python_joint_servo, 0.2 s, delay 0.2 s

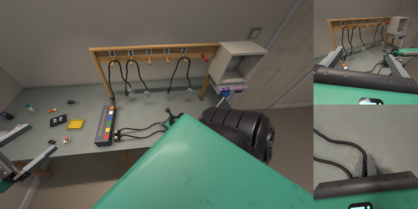R joints -31 32 9 107 -142 40 -9, 407 -448 23, 63 8 -78, 13 -99 1, 8. L joints 15 18 -6 130 86 -69 139, 472 71 470, 24 -97 -7, -96 -23 -16, 110. Torso joints 774. Camera 106 -58 803, 45 -48 -75, -73 -68 0
right.servo_j([-0.533, 0.559, 0.157, 1.874, -2.483, 0.695, -0.153])
right.gripper.move(0.008)
left.servo_j([0.269, 0.317, -0.107, 2.272, 1.499, -1.211, 2.425])
left.gripper.move(0.110)
torso.move(0.774)

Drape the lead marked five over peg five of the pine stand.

right.servo_j([-0.595, 0.648, 0.268, 2.084, -2.496, 0.850, -0.072])
right.gripper.move(0.000)
left.servo_j([0.269, 0.317, -0.106, 2.275, 1.499, -1.211, 2.427])
